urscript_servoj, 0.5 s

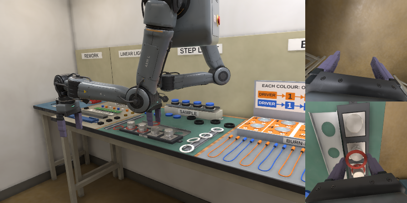R joints -24 15 -29 122 8 -93 38, 244 -136 79, 1 0 -100, 24 97 0, 63. L joints 13 -3 -2 91 -11 -104 13, 499 199 132, 0 0 -100, 0 100 0, 94. Torso joints 569. Base. Camera -195 994 450, 36 -91 -21, -93 -35 -6
servoj([-0.4175, 0.2601, -0.5018, 2.1209, 0.1463, -1.6287, 0.6574]) # right
rq_move(85) # right
servoj([0.2184, -0.0545, -0.0301, 1.5864, -0.1963, -1.8116, 0.2320]) # left
rq_move(0) # left
set_torso([0.569])
set_base([0.000, 0.000, 0.0000])

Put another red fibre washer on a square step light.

servoj([-0.4192, 0.2631, -0.5174, 2.1078, 0.1406, -1.6220, 0.6592]) # right
rq_move(93) # right
